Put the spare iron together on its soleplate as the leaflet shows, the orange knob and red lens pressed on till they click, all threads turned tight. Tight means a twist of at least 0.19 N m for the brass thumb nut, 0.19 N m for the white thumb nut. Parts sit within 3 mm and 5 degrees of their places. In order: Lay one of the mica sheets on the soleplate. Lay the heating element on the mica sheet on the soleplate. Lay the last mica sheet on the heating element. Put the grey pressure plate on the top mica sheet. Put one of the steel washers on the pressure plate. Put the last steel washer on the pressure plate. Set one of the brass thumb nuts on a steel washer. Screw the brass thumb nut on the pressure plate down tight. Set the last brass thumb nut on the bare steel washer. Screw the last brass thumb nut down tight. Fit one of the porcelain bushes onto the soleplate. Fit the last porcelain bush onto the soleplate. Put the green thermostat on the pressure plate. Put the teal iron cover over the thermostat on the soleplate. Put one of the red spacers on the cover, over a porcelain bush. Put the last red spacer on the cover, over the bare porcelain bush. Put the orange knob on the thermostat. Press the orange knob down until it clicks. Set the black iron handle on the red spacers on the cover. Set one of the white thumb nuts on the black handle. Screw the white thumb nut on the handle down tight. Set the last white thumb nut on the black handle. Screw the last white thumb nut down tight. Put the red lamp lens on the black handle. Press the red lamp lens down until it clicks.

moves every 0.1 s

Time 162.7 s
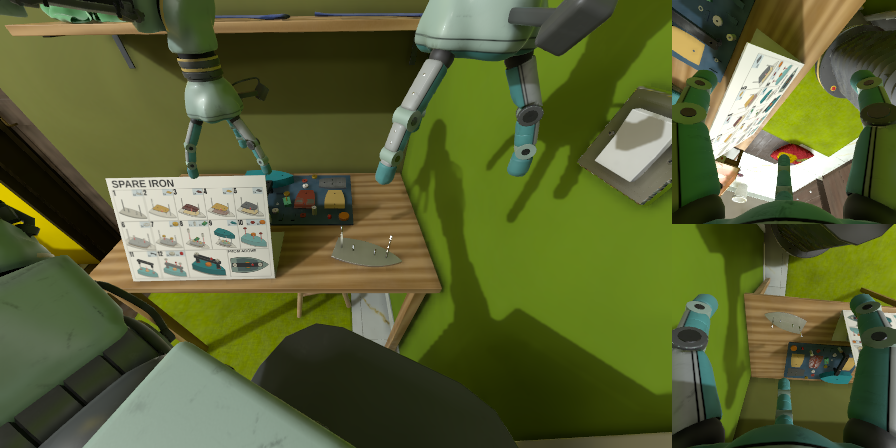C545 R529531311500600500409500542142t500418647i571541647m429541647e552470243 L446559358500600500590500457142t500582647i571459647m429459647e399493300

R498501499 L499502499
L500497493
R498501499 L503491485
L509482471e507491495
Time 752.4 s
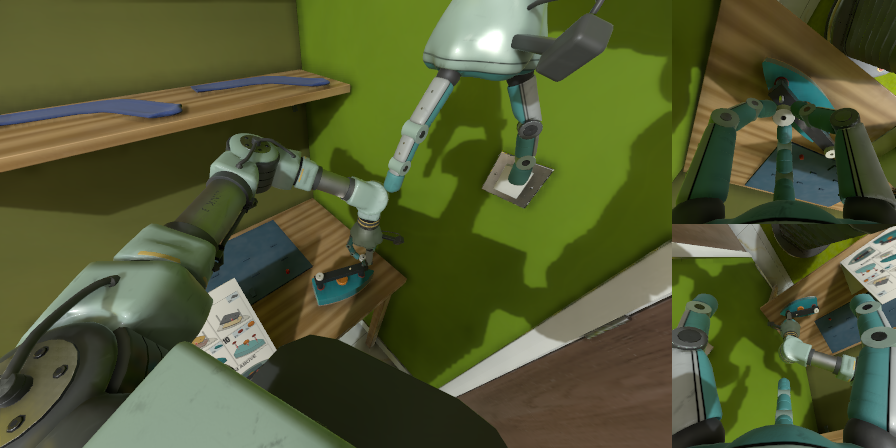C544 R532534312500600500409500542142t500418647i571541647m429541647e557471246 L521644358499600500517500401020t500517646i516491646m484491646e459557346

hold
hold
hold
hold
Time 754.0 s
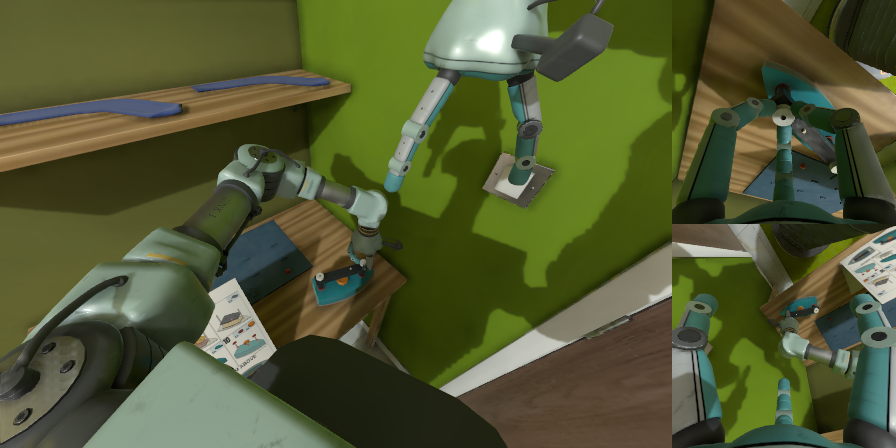C544 R532534312500600500409500542142t500418647i571541647m429541647e558471246 L522650358500600500517500401020t500517646i516491646m485491646e460561345

L501503499
Li489505495
hold
hold
L501502498500502500500
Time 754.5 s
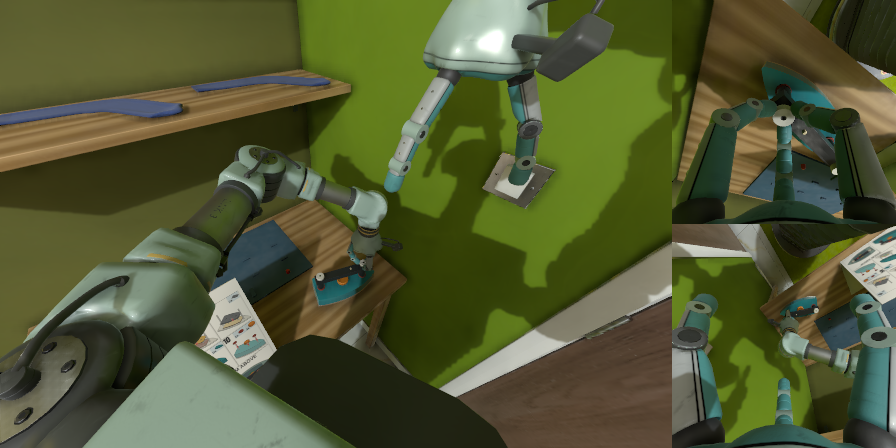C544 R532534312500600500409500542142t500418647i571541647m429541647e558471246 L522651358500600500517500401020t500517646i516491646m484491646e461562346

L501502498500509500500
L501502498500530500500
L500502498500552500500e499507500
L500502499500568500500i491507495m511505495
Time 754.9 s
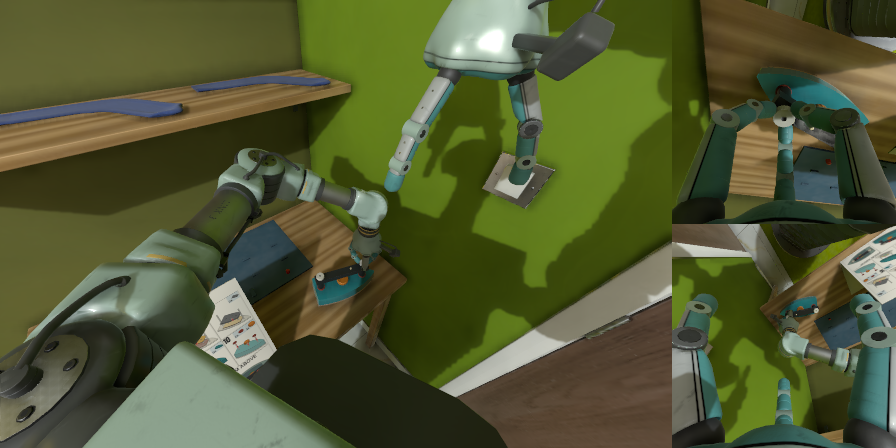C544 R532533312500600500409500542142t500418647i571541647m429541647e558471246 L522651358500600500479500402020t500517646i515490646m483492646e460563346

L500502499500574500500
L500502499500575500500
L500502499500576500500
L500502499500576500500
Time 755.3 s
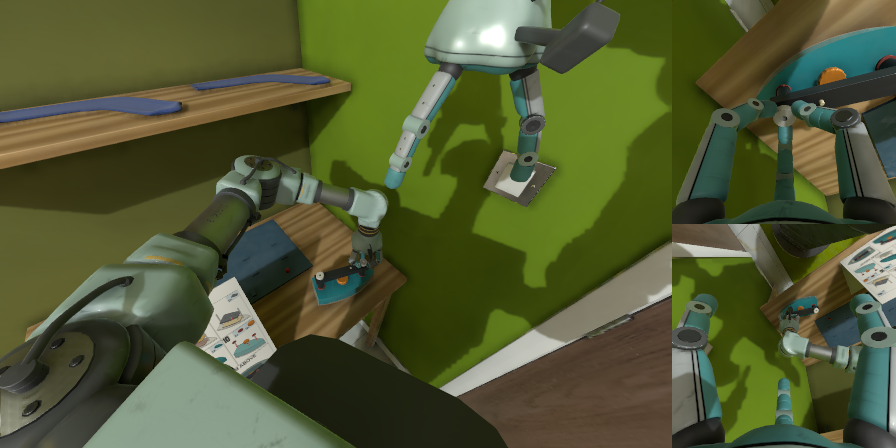C544 R532533312500600500409500542142t500418647i571541647m429541647e558471246 L522650359500600500411500455020t500518646i515491646m483492646e458566345

L501502499500576500500
L501502499500576500500
L501502499500576500500
L501502499500576500500i492505496m511503496
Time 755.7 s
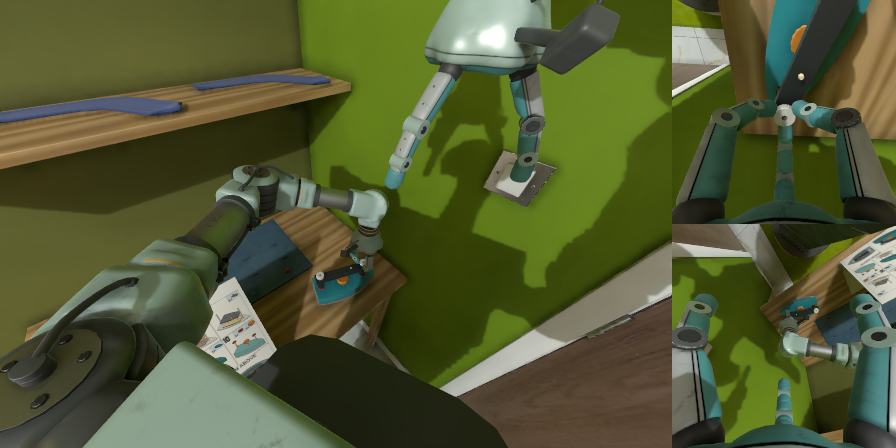C544 R532533312500600500409500542142t500418647i571541647m429541647e558471246 L522650359500600500409500542020t500518646i516492646m484492646e457571345

L501502499500575500500e500508498
L501502498500575500500
L501502498500576500500
L501502498500576499500
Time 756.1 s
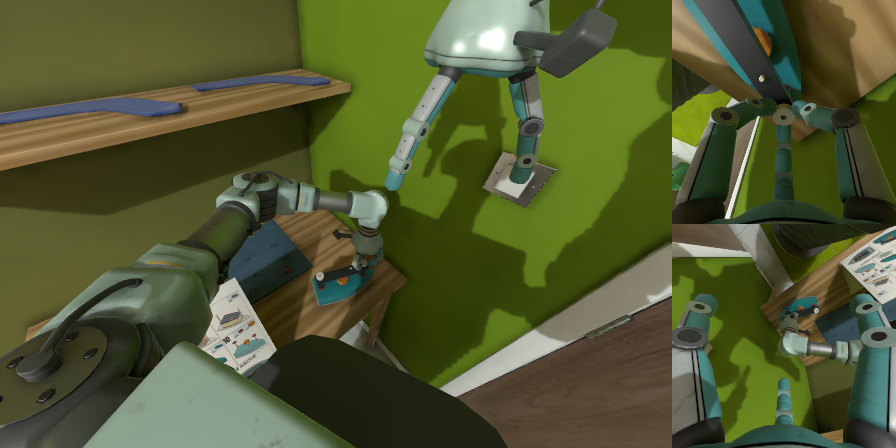C544 R532533312500600500409500542142t500418647i571541647m429541647e558471246 L522651359500600500476500597020t500518646i517492646m486491646e456575344

L501502498500576499500i489505495m508505496
L501502498500575500500
L501502498501576500500
L501502498501576500500
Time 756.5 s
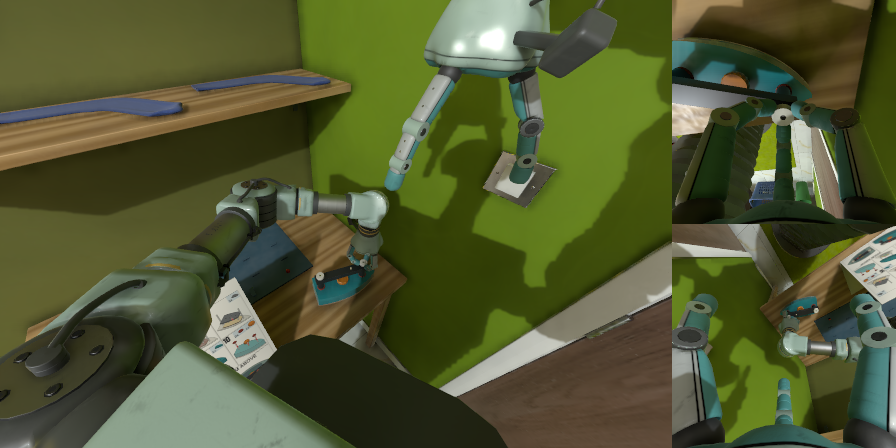C544 R532533312500600500409500542142t500418647i571541647m429541647e558471246 L523651359500600500561500579020t500517646i517492646m485491646e456579343

L501502498500572500500
L501502498500550500500
L501502498500526500500
hold
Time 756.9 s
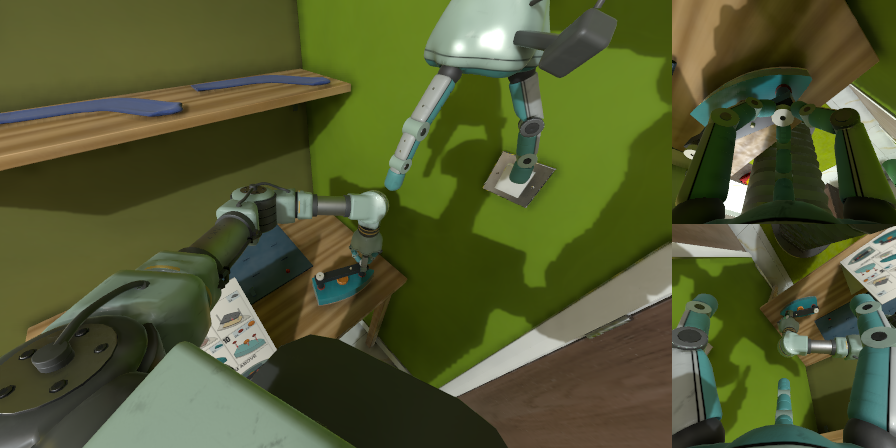C544 R532533312500600500409500542142t500418647i571541647m429541647e558471246 L522651359500600500594500535020t500517646i517491646m485491646e455582342

L501501498500502500500
hold
Lt500494498i492505497m506505497
L501501498500497500500t500498499i497502499m502502499
L501501498500495500500t500501500i501500500m499500500
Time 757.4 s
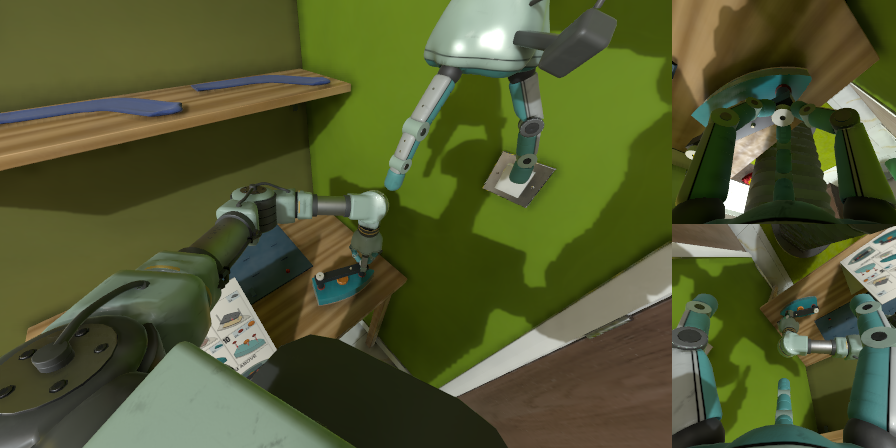C544 R532533312500600500409500542142t500418647i571541647m429541647e558471246 L522651359500600500594500535020t500517646i517491646m485491646e455581342

L500500498500495500500t500502500i502499500m498499500
L500498498t500503500i502498500m497499500
L500497499t500504500i502498500m497498500
L500497499500495500500
